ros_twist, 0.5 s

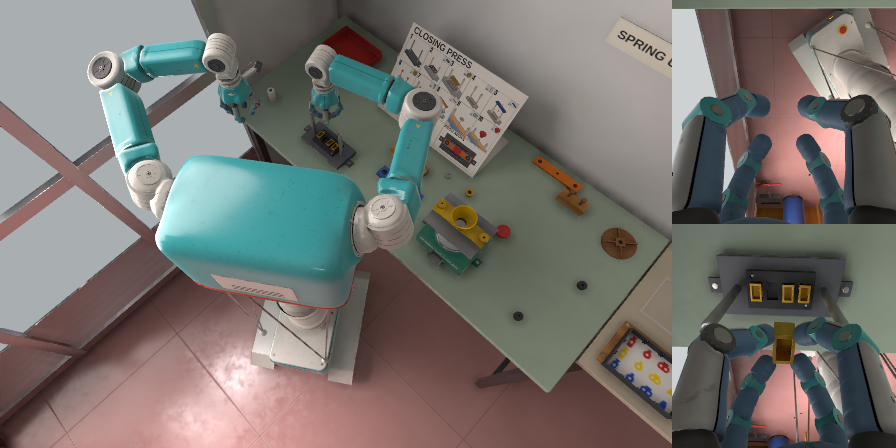R 463 -39 176, 0 2 -100, -98 -21 0, 21, tips 0 -17 123, 18 0 122, 0 17 123, -18 0 123. L 359 170 284, 0 0 -100, 18 -98 0, 33, tips 0 23 123, 23 0 123, 0 -23 123, -23 0 123. Base. Camera -332 -288 1258, 38 13 -92, 19 -98 -6

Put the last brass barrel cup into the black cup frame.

right_twist: {linear: {x: 0.027, y: 0.020, z: -0.144}, angular: {x: 0.19, y: 0.27, z: 0.03}}
right_gripper: {position: 0.006}
right_thumb: {thumb_x: 0.000, thumb_y: 0.000, thumb_z: 0.000}
right_index: {index_x: 0.000, index_y: 0.000, index_z: 0.000}
right_middle: {middle_x: 0.000, middle_y: 0.000, middle_z: 0.000}
right_ring: {ring_x: 0.000, ring_y: 0.000, ring_z: 0.000}
left_twist: {linear: {x: 0.000, y: 0.000, z: 0.000}, angular: {x: 0.00, y: 0.00, z: 0.00}}
left_gripper: {position: 0.033}
left_thumb: {thumb_x: 0.000, thumb_y: 0.000, thumb_z: 0.000}
left_index: {index_x: 0.000, index_y: 0.000, index_z: 0.000}
left_middle: {middle_x: 0.000, middle_y: 0.000, middle_z: 0.000}
left_ring: {ring_x: 0.000, ring_y: 0.000, ring_z: 0.000}
cmd_vel: {linear: {x: 0.000, y: 0.000}, angular: {z: 0.000}}
